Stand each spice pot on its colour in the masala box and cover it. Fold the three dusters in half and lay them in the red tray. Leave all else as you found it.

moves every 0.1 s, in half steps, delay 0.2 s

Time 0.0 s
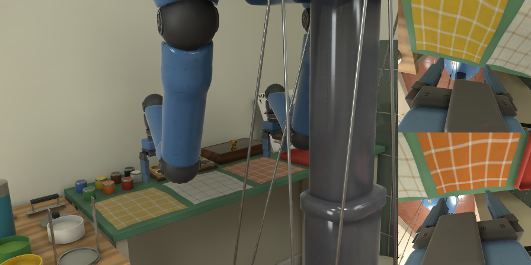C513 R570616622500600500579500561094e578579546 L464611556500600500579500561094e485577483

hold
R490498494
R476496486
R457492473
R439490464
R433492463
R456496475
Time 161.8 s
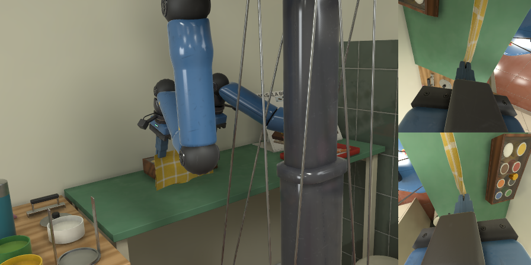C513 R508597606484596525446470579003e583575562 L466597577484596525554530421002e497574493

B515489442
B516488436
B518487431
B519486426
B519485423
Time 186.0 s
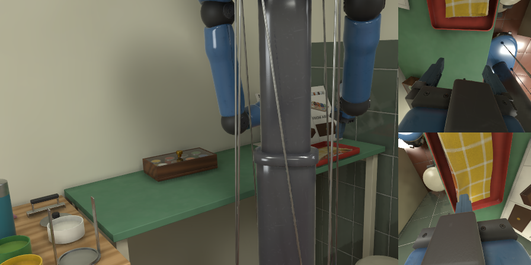C513 R648619678492599513445484582000e632565593 L583608641493598517539518410094e524574586

R470524483496500498500 L440502475497510499500
R474520487496500498500 L449502479497510499500
R481514490 L463500484
R487510494497500499500 L475500489498504501500
R494506497 L487500494
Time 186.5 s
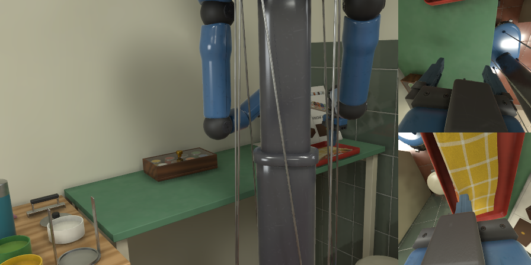C513 R639626674494599509444489582000e628567590 L567608634496599515530515406094e511574576

hold
hold
hold
R501502497
R502506496 L500500500
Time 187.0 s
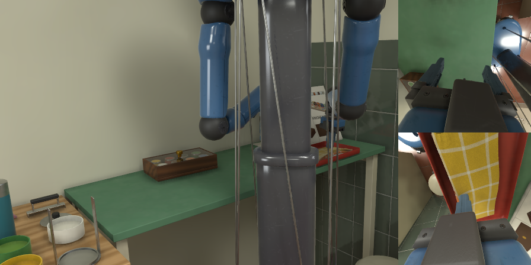C513 R638627674494599508445490583000e628567590 L565608633496599514528515405094e509574574

R502508496502500499500
R502510496
R502510496
R504508495
R504508495
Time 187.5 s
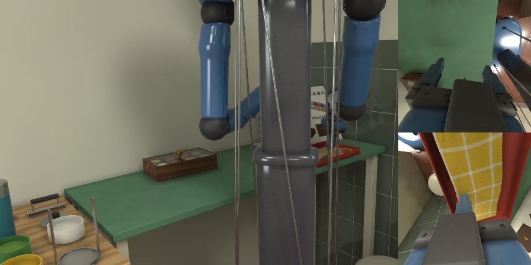C513 R639629673494599509444490582000e628567589 L565608633496599514529515405094e509574574

R504510495
R504510495
R503508494
R501508495
R502510496
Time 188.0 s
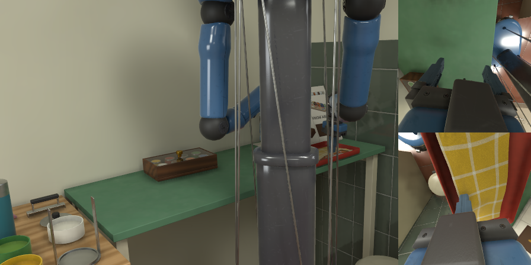C513 R640632671494599509444490583000e628568588 L565608633496599514529515405094e509574574

R502510496
R502510496
R502510496
R502510496
R501510497
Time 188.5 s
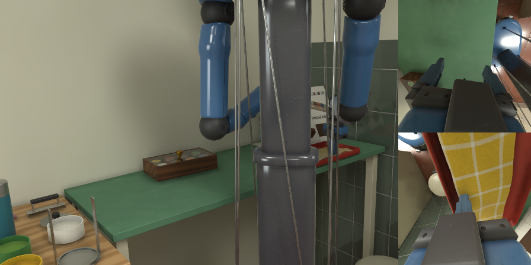C513 R640635670494599509444490583000e628568587 L565608633496599514529515405094e509574574

R500508500
R500504500
hold
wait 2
R500488500
R500472500
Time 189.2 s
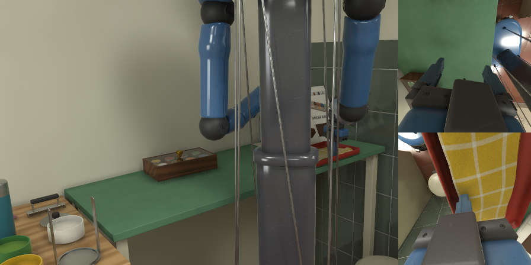C513 R640636670494599509444489583000e629568587 L565608633496599514529515405094e509574574

R500452500
R504440500500500500540
R516440500503500501540
R529444498505500504540
R537448497506500506540
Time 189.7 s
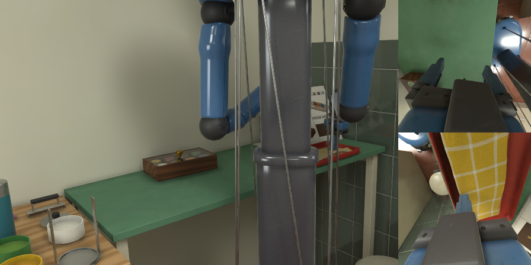C513 R642624670494599510445489582006e629568586 L565608633496599514529515405094e509574574

R543452499507500505540
R546454499507500505540
R543454499507498505540
R538458499506500503530
R533464497506500503500
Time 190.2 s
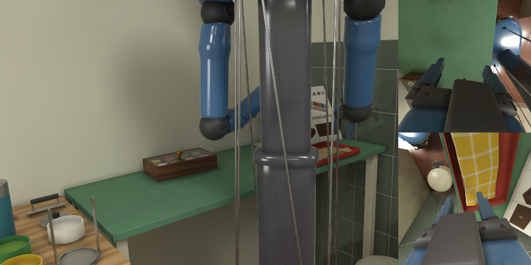C513 R652611670489598516445481581071e633568586 L565608633496599514529515405094e509574574

R526474497505500504500
R518482499
R509490500
R503496501
hold
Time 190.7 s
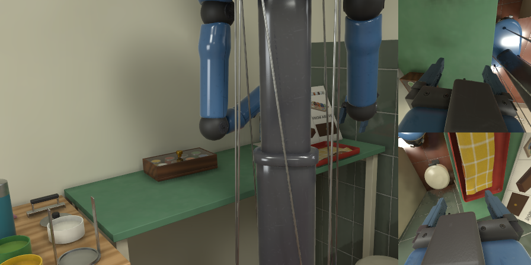C513 R660604669487597520446476580094e636567587 L565608633496599514529515405094e509574574

hold
hold
hold
hold
hold
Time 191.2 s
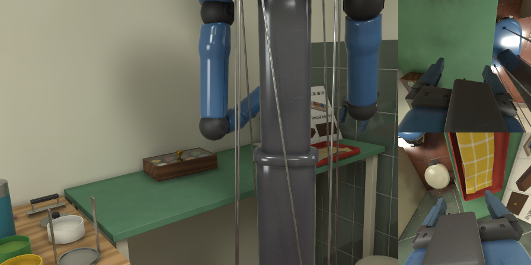C513 R660604669487597520446476580094e636567587 L565608633496599514529515405094e509574574

hold
hold
hold
hold
hold
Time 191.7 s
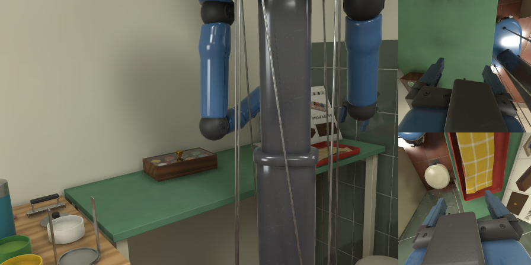C513 R660604669487597520446476580094e636567587 L565608633496599514529515405094e509574574

done
